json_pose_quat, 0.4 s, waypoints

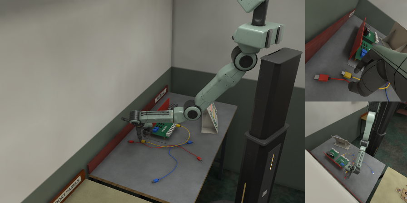R 569 296 65, 8 1 -100, 26 -97 1, 16, tips 19 31 149, 20 80 150, 8 52 90, -13 48 80. Base. Camera -716 1316 1221, 67 -57 -48, -66 -75 -1
{"arm": {"position": [0.569, 0.296, 0.065], "rotation": [0.002, -0.990, -0.132, -0.040], "gripper": 0.016, "thumb": [0.019, 0.031, 0.149], "index": [0.020, 0.080, 0.150], "middle": [0.008, 0.052, 0.090], "ring": [-0.013, 0.048, 0.080]}, "base": [0.000, 0.000, 0.000]}

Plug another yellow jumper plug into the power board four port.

{"arm": {"position": [0.569, 0.298, 0.058], "rotation": [0.006, -0.992, -0.124, -0.038], "thumb": [0.020, 0.031, 0.149], "index": [0.020, 0.081, 0.150], "middle": [0.008, 0.052, 0.089], "ring": [-0.013, 0.048, 0.079]}, "base": [0.000, 0.000, -0.001]}
